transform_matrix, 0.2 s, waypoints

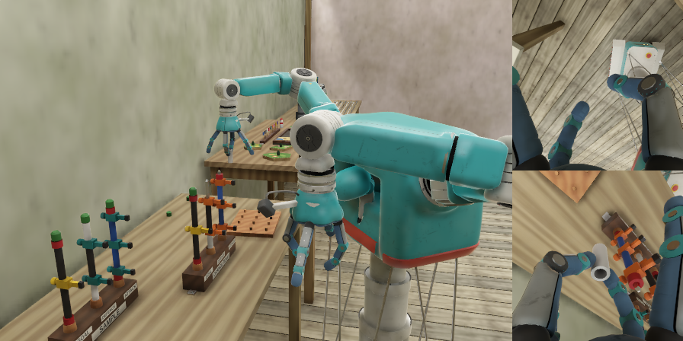R 302 -529 342, 0 -1 -100, 54 84 -1, 12, tips 0 -12 122, 80 0 120, 0 14 123, -77 0 121. L 388 360 367, 0 0 -100, 75 -66 0, 30, tips 0 22 123, 96 0 109, 0 -22 123, -96 0 108. Base. Camera 690 1003 728, -29 -92 -28, -95 31 -2
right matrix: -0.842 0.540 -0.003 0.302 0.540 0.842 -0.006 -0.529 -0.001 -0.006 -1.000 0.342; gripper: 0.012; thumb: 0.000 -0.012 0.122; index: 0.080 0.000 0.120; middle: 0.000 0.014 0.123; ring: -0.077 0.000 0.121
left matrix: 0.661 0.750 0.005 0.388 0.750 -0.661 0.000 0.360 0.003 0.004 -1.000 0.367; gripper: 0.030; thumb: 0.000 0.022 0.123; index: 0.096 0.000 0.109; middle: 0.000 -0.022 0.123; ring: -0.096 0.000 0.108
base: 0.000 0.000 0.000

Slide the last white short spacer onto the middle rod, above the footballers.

right matrix: -0.840 0.542 -0.006 0.329 0.542 0.840 -0.002 -0.491 0.004 -0.005 -1.000 0.363; gripper: 0.000; thumb: 0.000 -0.004 0.118; index: 0.079 0.000 0.121; middle: 0.000 0.002 0.117; ring: -0.075 0.000 0.122
left matrix: 0.661 0.750 0.004 0.388 0.750 -0.661 0.000 0.360 0.003 0.003 -1.000 0.367; gripper: 0.031; index: 0.096 0.000 0.108
base: 0.000 0.000 -0.001
